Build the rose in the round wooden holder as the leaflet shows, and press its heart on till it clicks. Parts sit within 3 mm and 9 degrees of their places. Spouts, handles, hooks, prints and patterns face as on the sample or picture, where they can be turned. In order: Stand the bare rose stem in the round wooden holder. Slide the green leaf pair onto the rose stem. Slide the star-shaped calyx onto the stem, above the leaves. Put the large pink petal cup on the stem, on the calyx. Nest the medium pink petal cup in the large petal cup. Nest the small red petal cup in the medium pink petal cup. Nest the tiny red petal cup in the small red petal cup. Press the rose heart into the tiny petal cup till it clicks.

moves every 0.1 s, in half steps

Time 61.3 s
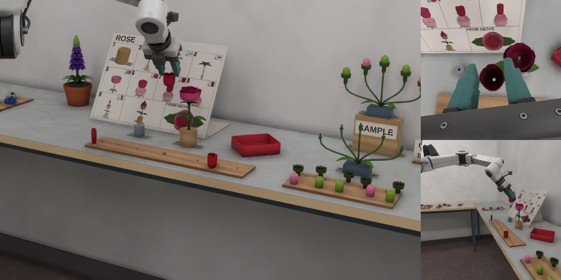C518 R476611740519575564596500472036e389535690

hold
hold
R510500502
R523500508e523502502
R538500512e539506502
R547500517e547514503
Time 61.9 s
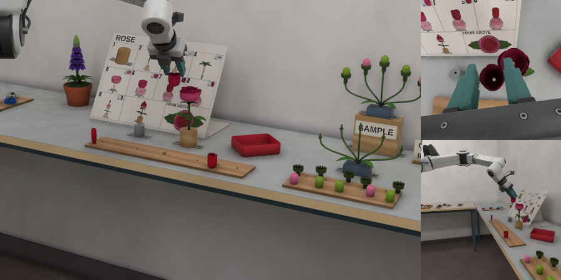C518 R480611742519575564596500472036e394536691

R552502516e547520503
R546504516e543518502
R529510508
R514516504
R504516502
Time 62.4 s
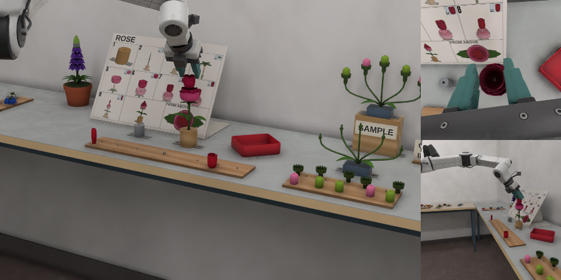C518 R490613745519575564596500472036e403541691

R500514500
R500514500
R500518500
R498520499
R499520497500500500509
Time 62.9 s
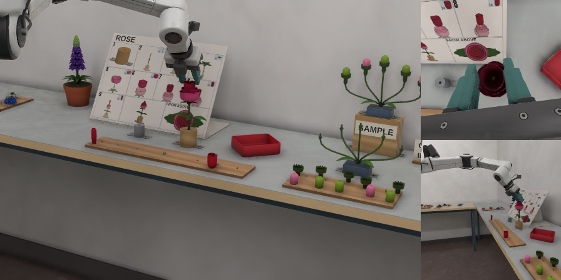C518 R490618745519575564596500472036e404544692

R499512497
R500504500
hold
hold
hold
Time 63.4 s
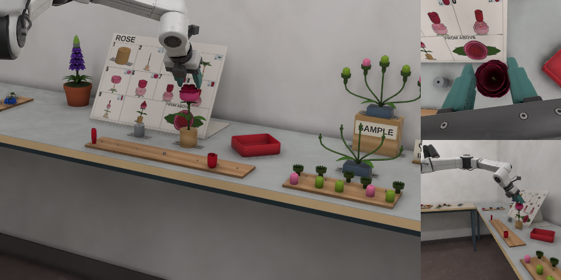C518 R490620745519575564596500472045e404545692

hold
hold
hold
R497496488
R492492473
